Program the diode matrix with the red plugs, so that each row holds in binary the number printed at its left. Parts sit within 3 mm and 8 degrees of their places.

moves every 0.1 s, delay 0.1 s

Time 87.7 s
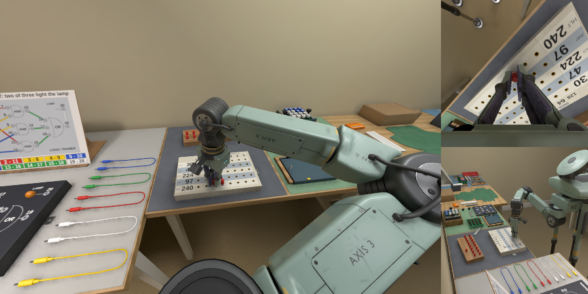C540 R497598324500600501421500561009e575546280 E492540

hold
R500507500
R500502500499500500510
R500501500
R500500500
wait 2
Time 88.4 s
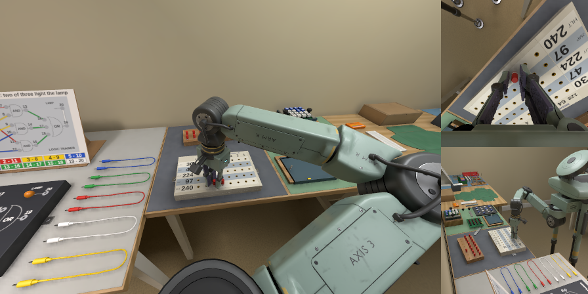C540 R497598324500600500421500561019e575546280 E492540

hold
R500494500
R500488500
R500480500e497489497
R499475503e495487499
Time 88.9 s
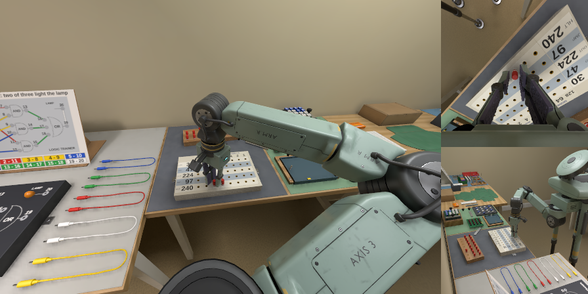C540 R497595324500600500421500561019e575545280 E492540

R496474515e490487508
R492478529e485489519
R489483542500499500500e479490527
R488487548
R487491553501498500500
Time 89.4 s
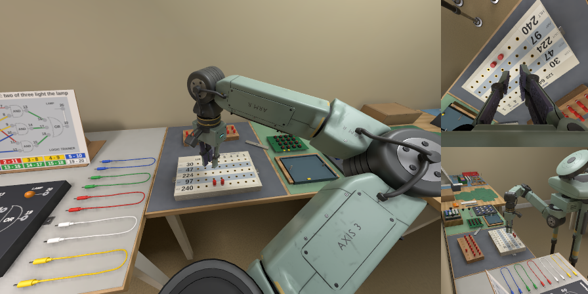C540 R493583339500600499420500560019e566538289 E492540

R487495553
R487499554501499500500
R487500554501499500500
R486501554501498500500
R486501554
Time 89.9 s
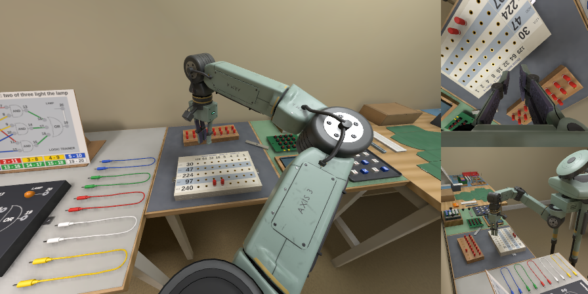C540 R486581367500600499419500558019e550540307 E492540

R487501553501499500500
R487501553502498500500
R487502553
R487503552
R487505551501499500500
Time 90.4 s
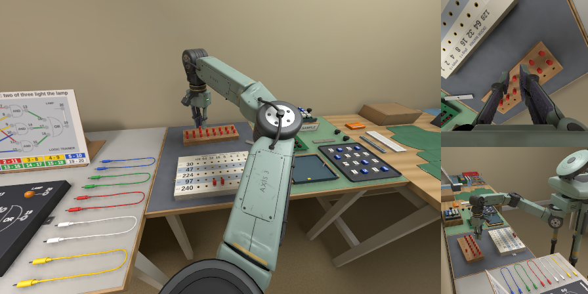C540 R479581394500600499417500556019e528543322 E492540

R488507546501498500500
R491509537
R493511530502499499500
R496516519
R498519508
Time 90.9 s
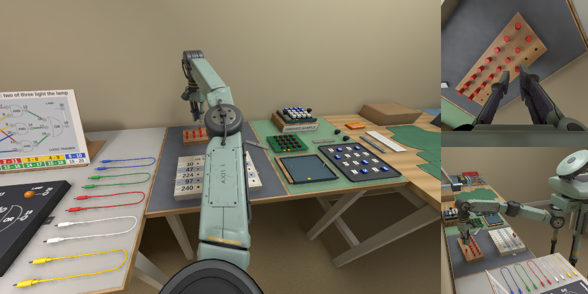C540 R475585411499600499416500555019e504548328 E492540

R501517502
R501513500
R500507501
R500504500
hold
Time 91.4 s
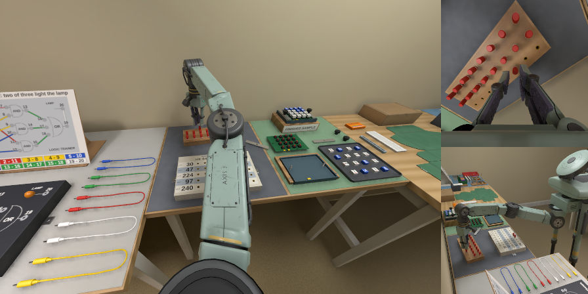C540 R475592412500600500416500554019e506551329 E492540

R500501500
hold
hold
R499505500
R499509500
R500514500
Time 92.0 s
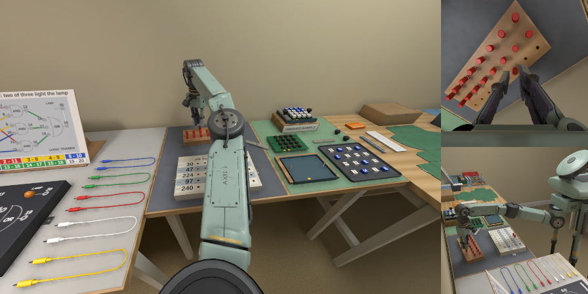C540 R475593412500600500416500554019e506552329 E492540

R500514501
R501512501
R500507500500500500481
R500504500
hold
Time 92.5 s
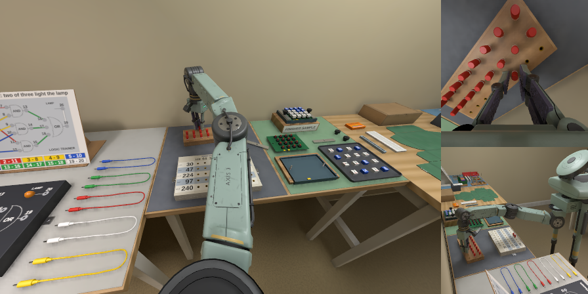C540 R475599412500600500416500554018e509554330 E492540

R500501500
hold
hold
R500496500
R500489500
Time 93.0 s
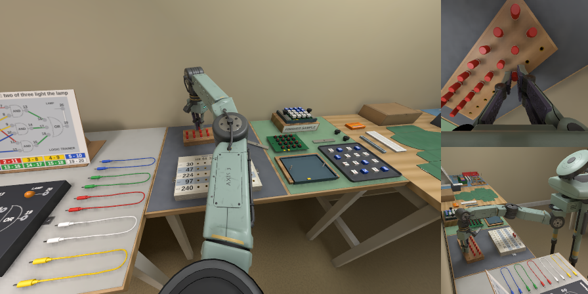C540 R475599412500600500416500554010e509554330 E492540

R499480499
R500474497
R503472486
R505473472
R508478459500501500500
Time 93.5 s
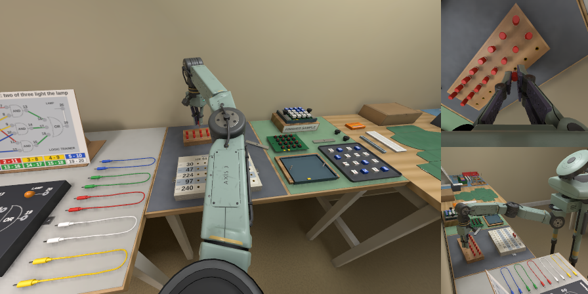C540 R475589410500600500416500554010e508550328 E492540

R509483450499502501500
R510490446e553484476
R510494444498502500500
R510497444
R510499444
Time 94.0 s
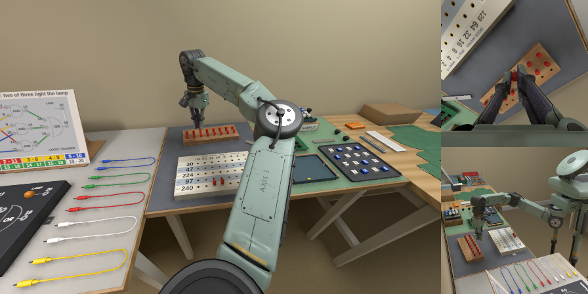C540 R479582386500600501417499556010e535541317 E492540

R510500445499502500500
R509500446
R509501444498502501500
R510501444
R510502445499502500500
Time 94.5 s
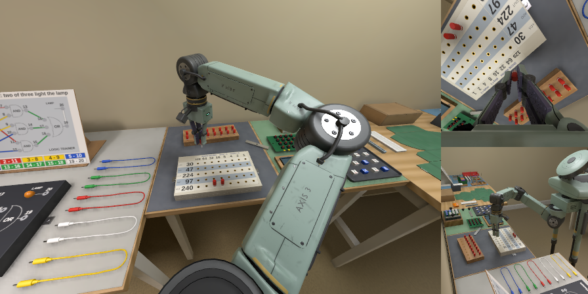C540 R484581357500600501419499558010e554538302 E492540

R509502446
R508503449499501500500
R508505455498501500500e519499474
R507508463498502500500
R505510470
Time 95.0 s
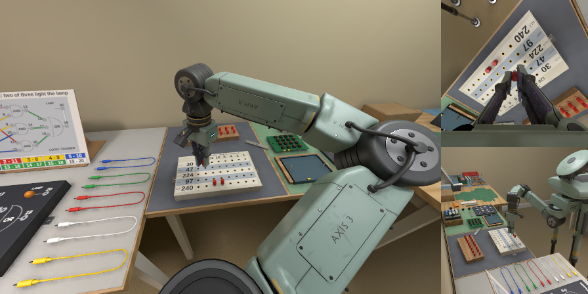C540 R488583331500600501420499560010e566537288 E492540

R503514483
R501517494
R500516499
R499511500
R500507500
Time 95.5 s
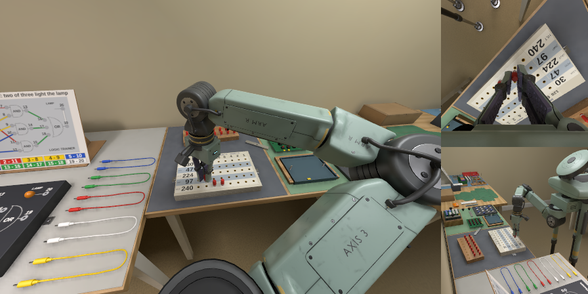C540 R490590323500600500421500561010e571540284 E492540

R500504501
R500503500
R500502500
hold
hold
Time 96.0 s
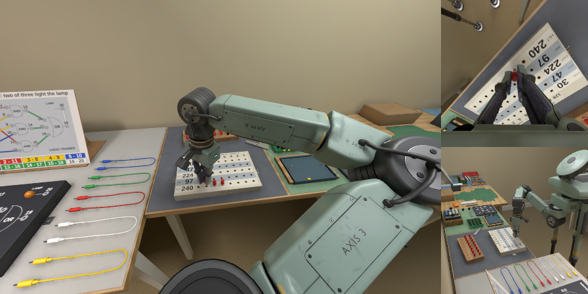C540 R490592323500600500421500561010e571541284 E492540

hold
R500502501
R501505501
R501509501
R501511500
R500514500
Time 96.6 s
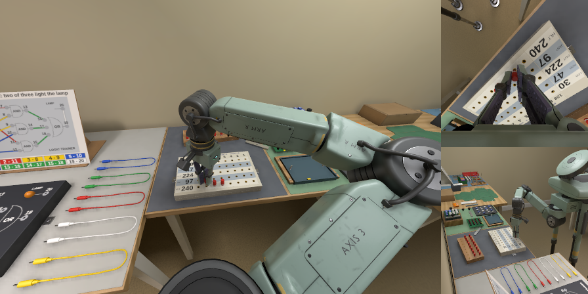C540 R490594323500600500421500561010e571542284 E492540

R500517500
R500518500
R500516500
R500513500
hold
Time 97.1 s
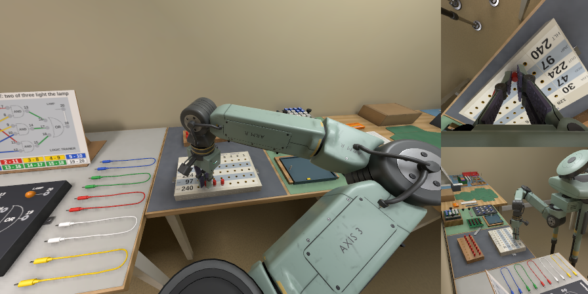C540 R490598323500600500421500561009e571543285 E492540

hold
R501507501
R501502501500500500510
R501500501500500500509
hold
R500500500
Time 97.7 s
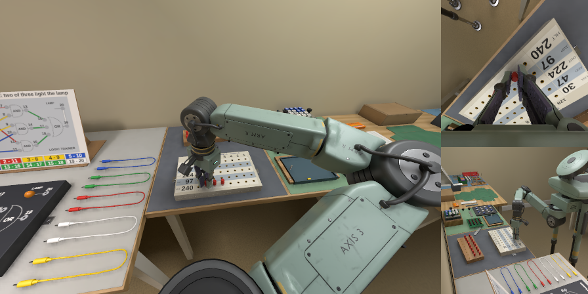C540 R490598323500600500421500562014e572543284 E492540

hold
hold
hold
R500494500
R500488500
R500480501e497489496
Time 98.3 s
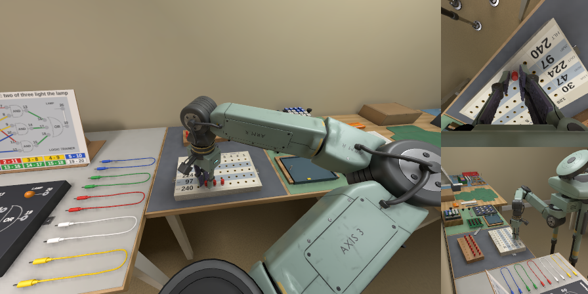C540 R490596323500600500421500561018e571543284 E492540

R498474504
R493473515
R488478529500499500500
R484483542500498500500e477506537
R481487549e472510543
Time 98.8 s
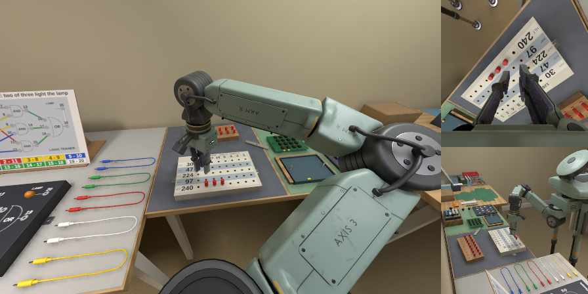C540 R487584331500600500421500561018e567537287 E492540

R479493552500499500500
R479496553501498500500
R479499553501498500500
R480501553
R479501553501499500500
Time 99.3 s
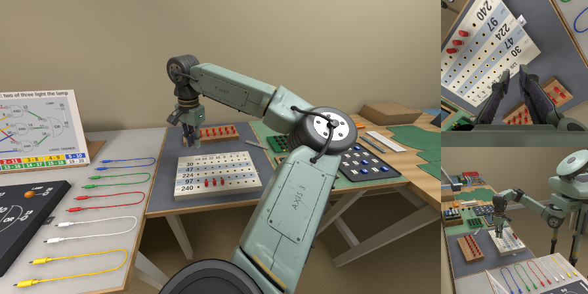C540 R475581361500600499419501558018e547541310 E492540

R479501554501498500500
R479502554502498500500
R479503554502498500500
R481504549
R482506545501498500500e453502514
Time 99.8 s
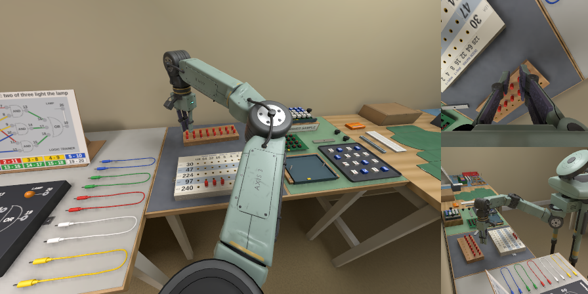C540 R465582387500600499417500556018e524544323 E492540

R485508538
R488510530
R494516518
R498519508
R500517502
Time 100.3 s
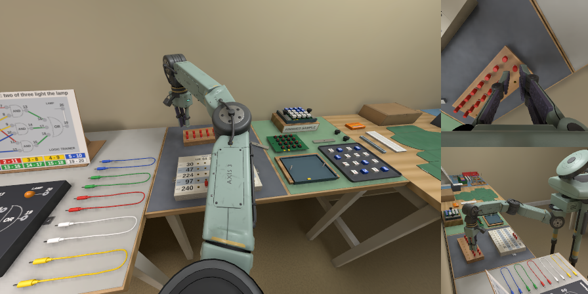C540 R460589400500600499416500555018e509547328 E492540

R500512500
R501507500501500500500
R501504500
hold
hold
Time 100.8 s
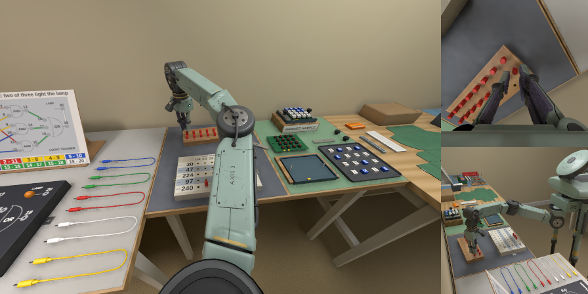C540 R460592400500600500416500555018e511549328 E492540

hold
R500505500
R500511500
R500515500
R500515500
R500511500
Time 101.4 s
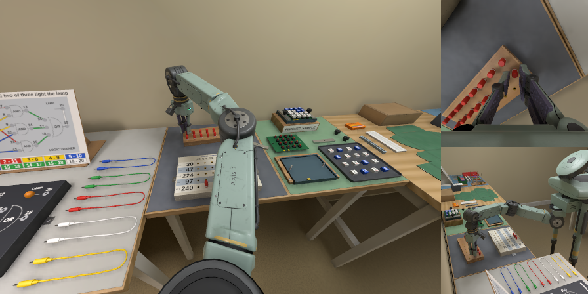C540 R460597400500600500416500555018e513551328 E492540

R500508500500500500482
hold
R500502500
hold
hold
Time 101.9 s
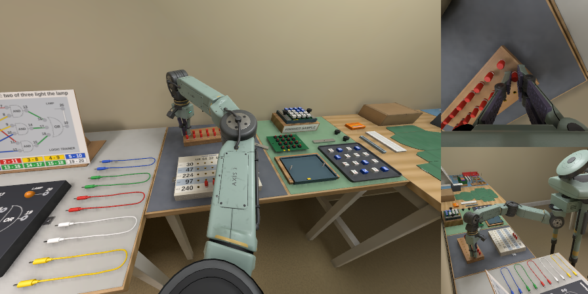C540 R460600400500600500416500555010e514552328 E492540

R500495500
R500488500
R500479499
R500474496
R504471485
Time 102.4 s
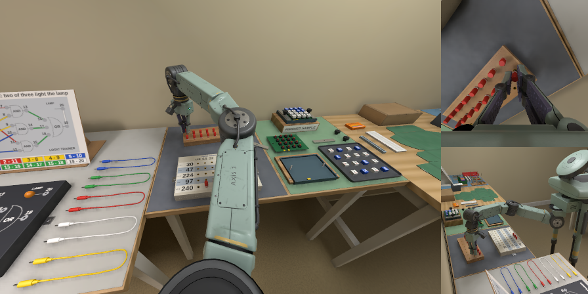C540 R460594400500600500416500555009e513550328 E492540

R509473472
R514479459500501500500
R515485451499502500500
R516490446
R516494445498502500500
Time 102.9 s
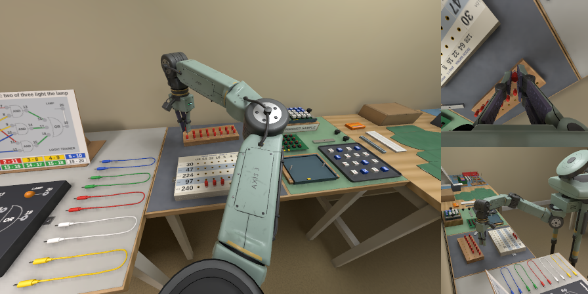C540 R466582379500600501417499556009e532541319 E492540

R517497446
R517499444499502500500
R516500445
R516501444498502500500
R517502444498502500500e531494470
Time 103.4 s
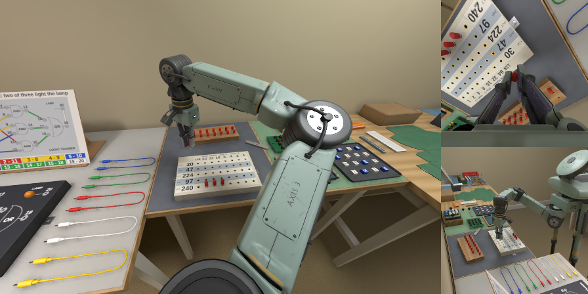C540 R474581351500600501419499559009e551537305 E492540

R516503446
R515504448499502500500
R514505454
R511508462
R509510470499501500500
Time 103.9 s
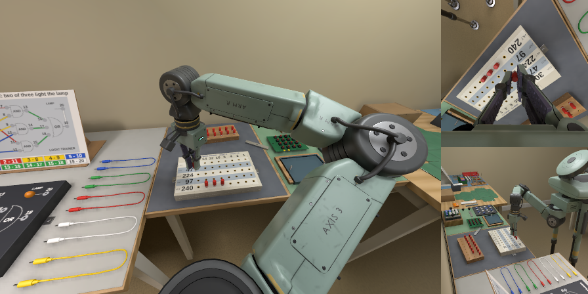C540 R481583328500600501420499561009e562536293 E492540

R505514483
R502517493
R500516499499500500500
R499511501
R500507500
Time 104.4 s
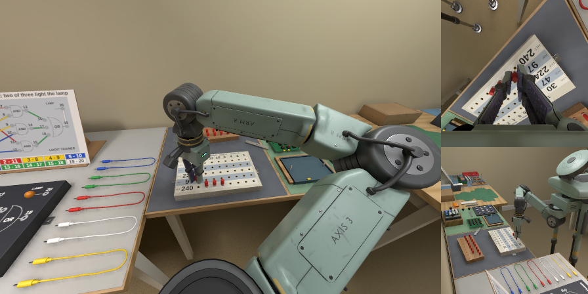C540 R483590322500600500421500561009e567540289 E492540

R500505500
hold
R500501500
R500501500
hold
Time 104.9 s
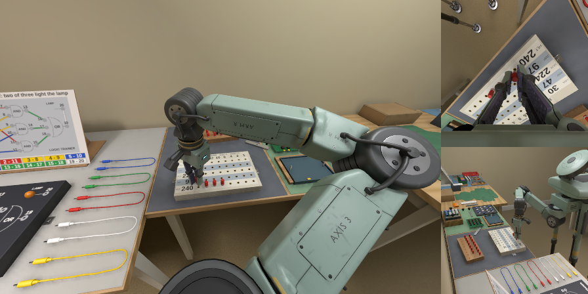C540 R483592322500600500421500561009e567541290 E492540

hold
hold
R500502500
R500505501
R500509500
R500512500
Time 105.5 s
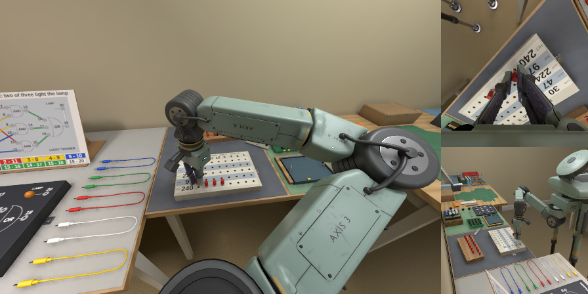C540 R483594322500600500421500561009e567541290 E492540

R500514500e501502500
R500515500
R500516500
R500514500
R500513500
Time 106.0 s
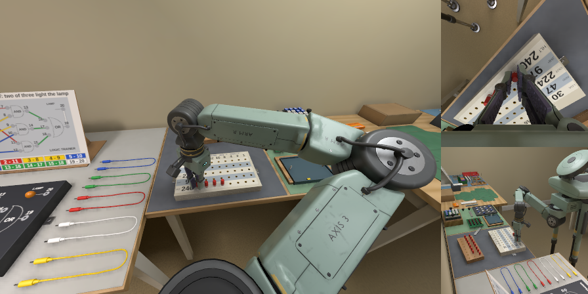C540 R483598322500600501421499561009e567543291 E492540

hold
hold
R500507500
R500501500499500500510
R500500500499500500509
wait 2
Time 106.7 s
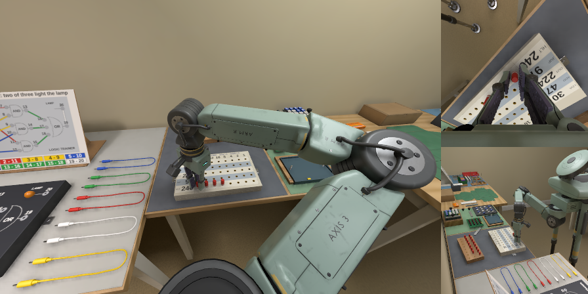C540 R483598322500600500421500561018e568542290 E492540

hold
hold
R500494500
R500488500
R500480501
R500475504
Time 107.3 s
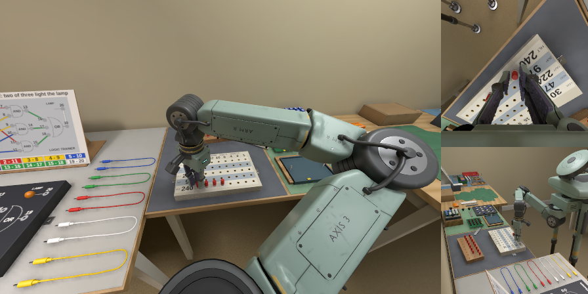C540 R483594322500600500421500561018e567541290 E492540

R497474516
R494477530500499500500
R492483543
R491487551501498500500e476494523
R490492555
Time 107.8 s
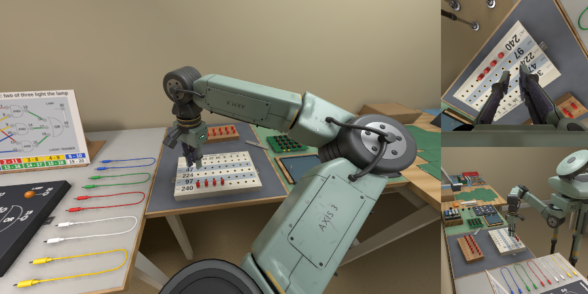C540 R480583339499600499420500560018e559537297 E492540

R490495555501498499500
R489499556
R490501555501498500500
R490501556
R490501555501498500500
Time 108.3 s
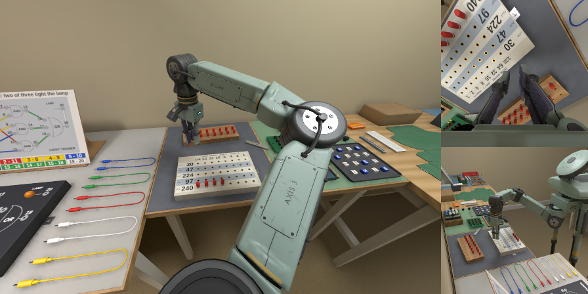C540 R475581367500600499418500558018e544539312 E492540

R489502556
R490503554501498500500
R491504552
R492506546502499500500
R493509539502499500500
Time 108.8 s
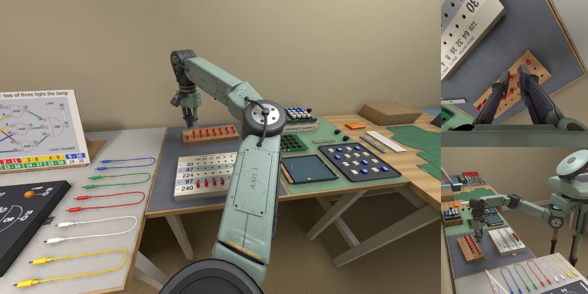C540 R470582391500600498417501556018e526543322 E492540

R494512531
R497516519
R498520508
R500518502
R500512500501499500500
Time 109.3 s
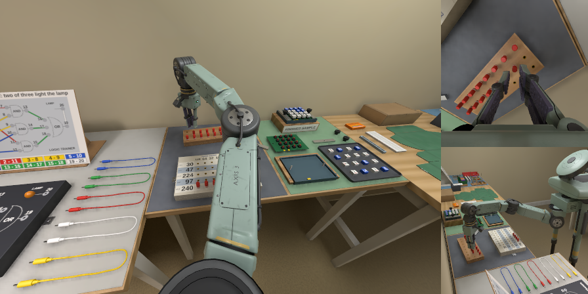C540 R468590402500600500416500555018e515549327 E492540

R501507500
R500504500
R500502500
hold
hold
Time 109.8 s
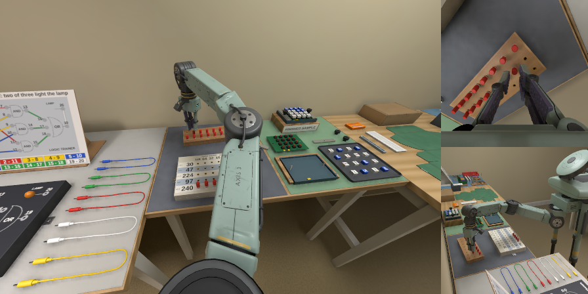C540 R468593402500600500416500554018e516550327 E492540

R500504500
R499509499
R500514499
R500515500
R500512501
R500508500500500500482
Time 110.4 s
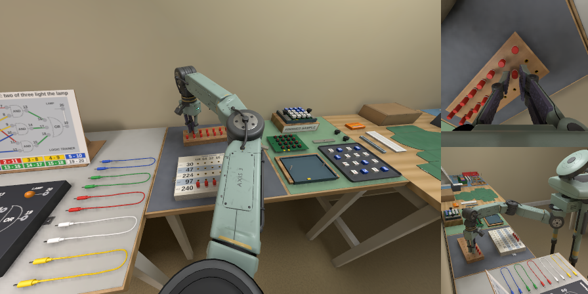C540 R468597402500600500416500554018e518552328 E492540

R500504500
R501502500
hold
hold
hold
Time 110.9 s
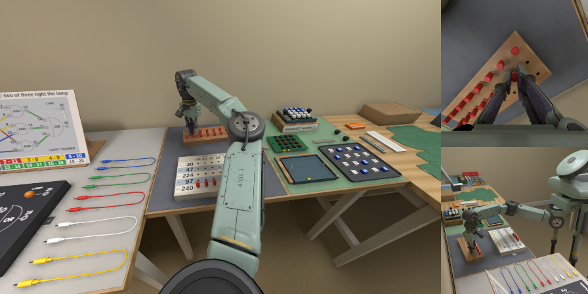C540 R468600402500600500416500554010e518553328 E492540

hold
R500495500
R500488500
R500479499
R502474497
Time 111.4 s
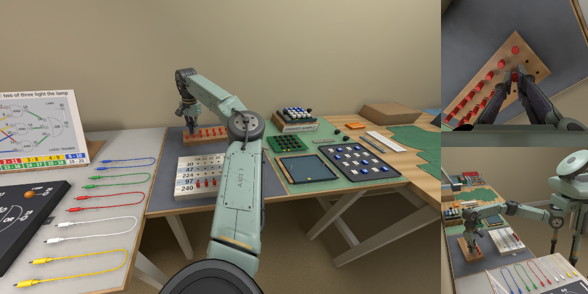C540 R468596402500600500416499554009e517551327 E492540

R510473489
R519474480500501499500
R530478470
R534484464499502500500
R538490460
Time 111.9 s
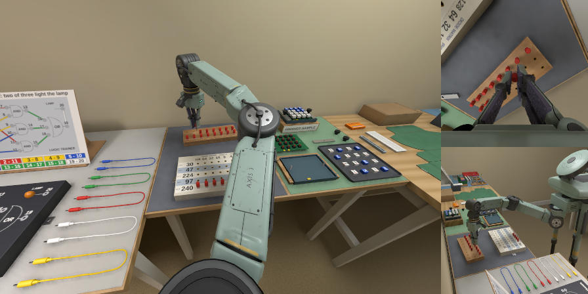C540 R475584394501600501416500555009e526545323 E492540

R539494458
R539497458499501500500e548493466
R539500459499502500500e544494464
R539500459
R538500459498502501500
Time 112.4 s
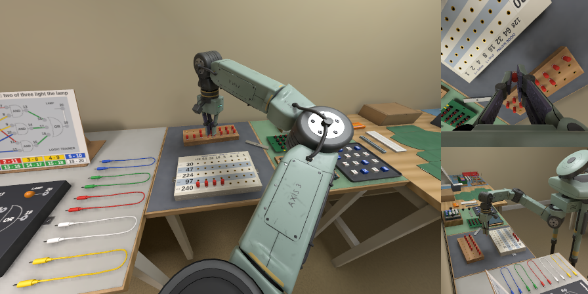C540 R497581371500600502418499557009e557540302 E492540

R538500460
R539501458499502500500
R539502459
R538503460499501500500
R536504462498501500500
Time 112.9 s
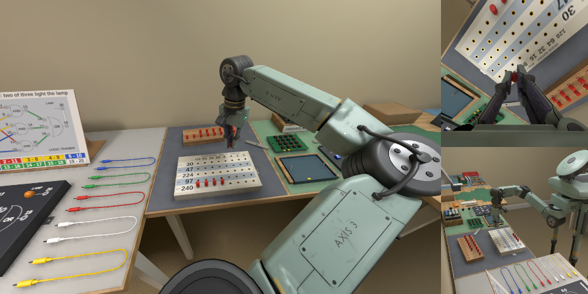C540 R515581352500600501420499559009e571542284 E492540

R532505465499502500500
R526508473
R521510478
R512514488e507506484
R504517496
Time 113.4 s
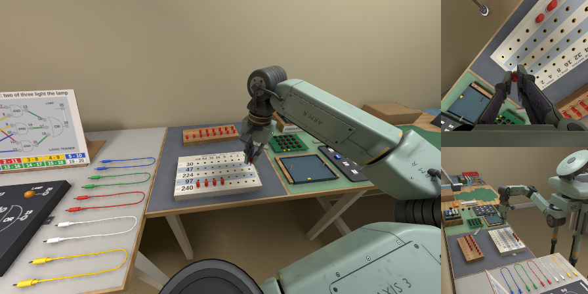C540 R530585336500600501421499561009e581547265 E492540

R500516500
R500512500
R500507500
R500505500
hold
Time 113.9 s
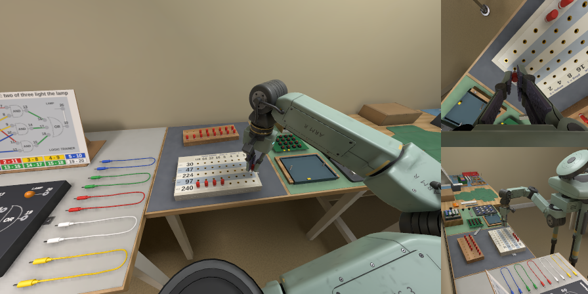C540 R531592335500600500421500561009e583550263 E492540

R500501500
hold
hold
R500503499
R499506499
R499509499
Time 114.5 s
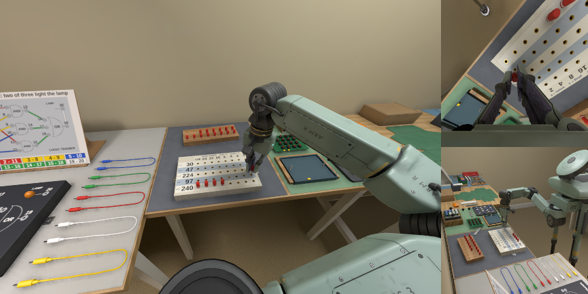C540 R531593335500600500421500561009e583551263 E492540

R500511500
R501514500
R500516500
R500516500
R500514500
